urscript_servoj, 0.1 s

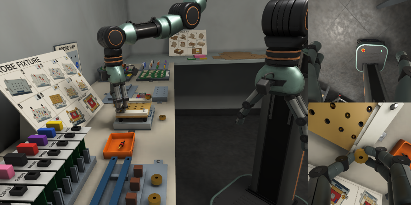R joints 42 3 43 3 -85 -84, 623 -271 82, 0 0 -100, 15 99 0, 15, tips 0 -16 145, 12 16 146, -12 16 146. L joints 13 -10 94 -10 -106 89, 484 182 114, 0 0 -100, 0 -100 0, 126, tips 0 75 145, 12 -74 147, -12 -74 147. Torso joints 880. Base. Camera 941 364 348, -56 -75 -35, -79 61 -5
servoj([0.7417, 0.0576, 0.7466, 0.0443, -1.4888, -1.4632]) # right
rq_move(225) # right
set_thumb([0.000, -0.016, 0.145]) # right
set_index([0.012, 0.016, 0.146]) # right
set_middle([-0.012, 0.016, 0.146]) # right
servoj([0.2259, -0.1664, 1.6347, -0.1688, -1.8587, 1.5597]) # left
rq_move(0) # left
set_thumb([0.000, 0.075, 0.145]) # left
set_index([0.012, -0.074, 0.147]) # left
set_middle([-0.012, -0.074, 0.147]) # left
set_torso([0.880])
set_base([0.000, 0.000, 0.0000])

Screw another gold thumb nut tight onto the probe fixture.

servoj([0.7375, 0.0578, 0.7556, 0.0459, -1.4935, -0.9572]) # right
rq_move(254) # right
set_thumb([0.000, -0.002, 0.139]) # right
set_index([0.012, 0.004, 0.141]) # right
set_middle([-0.012, 0.003, 0.141]) # right
servoj([0.2265, -0.1661, 1.6335, -0.1684, -1.8583, 1.5600]) # left
